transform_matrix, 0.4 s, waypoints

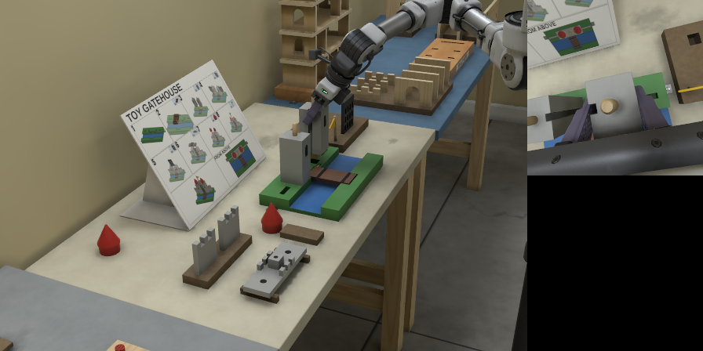R 708 172 158, 51 10 -86, 20 -98 0, 50. Base. Camera -242 1554 839, 56 -69 -45, -79 -61 -4
matrix: 0.839 0.195 0.508 0.708 0.169 -0.981 0.098 0.172 0.518 0.004 -0.856 0.158; gripper: 0.050
base: 0.000 0.000 0.000

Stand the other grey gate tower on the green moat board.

matrix: 0.835 0.205 0.511 0.709 0.174 -0.979 0.109 0.173 0.523 -0.002 -0.853 0.150; gripper: 0.038
base: 0.000 0.001 0.000
